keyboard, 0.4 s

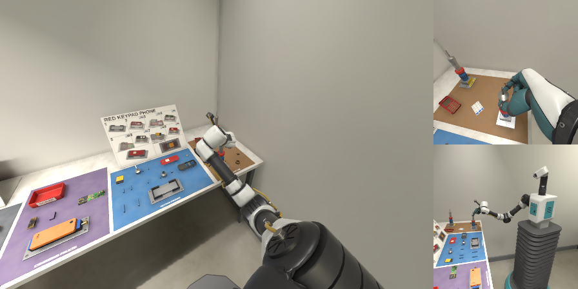R 39 455 638, -27 78 56, 90 0 43, 11, tips 14 28 124, 17 65 125, 7 44 64, -10 40 57, -21 40 52. Base. Head -43 35. Camera 638, 1 59 80, 100 -2 0

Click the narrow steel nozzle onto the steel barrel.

> z5 thumb -4 -27 8 index -3 29 10 middle 0 0 1 ring 1 -1 1 little 0 -1 1
